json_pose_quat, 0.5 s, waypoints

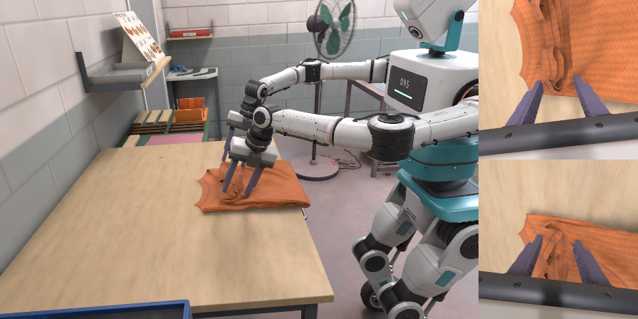R 660 -119 184, 35 16 -92, -94 6 -35, 60. L 660 83 183, 36 -16 -92, -93 -6 -35, 60. Base. Camera 676 943 694, -3 -90 -43, -100 6 -5
{"right": {"position": [0.660, -0.119, 0.184], "rotation": [0.188, -0.681, 0.705, -0.065], "gripper": 0.060}, "left": {"position": [0.660, 0.083, 0.183], "rotation": [0.067, -0.705, 0.681, -0.188], "gripper": 0.060}, "base": [0.000, 0.000, 0.000]}

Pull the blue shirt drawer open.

{"right": {"position": [0.754, -0.118, 0.195], "rotation": [0.253, -0.661, 0.694, -0.134]}, "left": {"position": [0.755, 0.082, 0.194], "rotation": [0.133, -0.696, 0.659, -0.252]}}
